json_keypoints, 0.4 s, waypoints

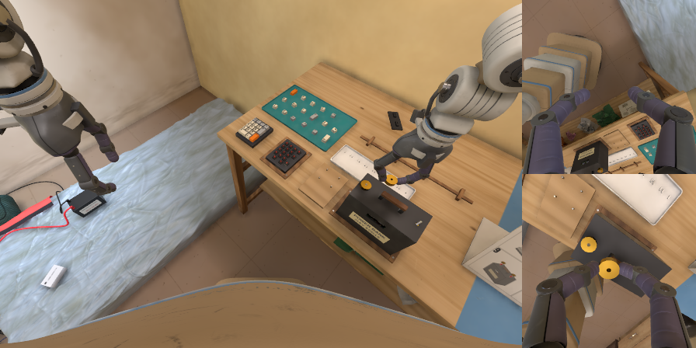R 356 -304 203, 1 0 -100, -22 -98 0, 20, tips 0 -19 145, 0 18 146. L 299 262 323, 0 0 -100, 97 26 0, 47, tips 0 32 146, 0 -32 147. Base. Head 0 57. Camera 87 0 645, 54 0 -84, 0 -100 0
{"right": {"points": [355.5, -303.5, 322.7, 360.5, -284.5, 202.7, 351.9, -323.2, 202.7], "thumb": [0.0, -18.6, 145.4], "index": [0.0, 17.7, 145.9]}, "left": {"points": [299.2, 262.1, 443.4, 331.5, 270.4, 323.4, 267.0, 253.0, 323.4], "thumb": [0.0, 31.8, 146.1], "index": [0.0, -31.5, 146.8]}, "base": [0.0, 0.0, 0.000], "head": [0.002, 1.000]}

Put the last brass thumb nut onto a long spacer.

{"right": {"points": [298.7, -355.9, 322.6, 292.3, -344.9, 202.7, 304.5, -366.6, 202.6], "thumb": [0.0, -7.6, 141.4], "index": [0.0, 1.2, 140.0]}, "left": {"points": [298.9, 261.6, 443.6, 331.2, 270.0, 323.6, 266.9, 252.7, 323.6], "thumb": [0.0, 32.3, 146.1], "index": [0.0, -31.8, 146.8]}, "base": [-0.1, 0.3, 0.000]}
